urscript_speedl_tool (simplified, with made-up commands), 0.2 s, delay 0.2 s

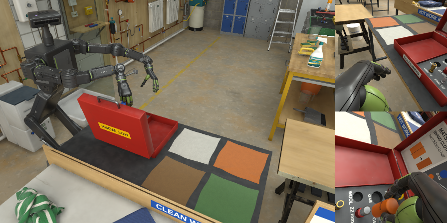R -243 812 1298, -1 100 1, 40 1 -91, 24, tips 15 26 125, 24 64 125, 6 66 125, -10 43 56, -22 42 51. L -139 848 1572, -35 79 -50, -83 -2 56, 96, tips 15 12 123, 21 -106 124, 4 -106 125, -13 -107 122, -28 -104 102. Base. Camera 996, 0 56 83, 100 -1 0

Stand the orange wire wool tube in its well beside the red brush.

right: speedl(in_tool([0.089, 0.060, 0.026, 0.00, 0.01, 0.17]), a=5)
right: rq_move(231)
right: set_thumb([0.000, 0.000, 0.000])
right: set_index([0.000, 0.000, 0.000])
right: set_middle([0.000, 0.000, 0.000])
right: set_ring([0.000, 0.000, 0.000])
right: set_little([0.000, 0.000, 0.000])
left: speedl(in_tool([-0.002, 0.000, -0.001, 0.00, 0.00, 0.00]), a=5)
left: rq_move(0)
left: set_thumb([0.000, 0.000, 0.000])
left: set_index([0.000, 0.000, 0.000])
left: set_middle([0.000, 0.000, 0.000])
left: set_ring([0.000, 0.000, 0.000])
left: set_little([0.000, 0.000, 0.000])
set_base([0.000, 0.000, 0.00])
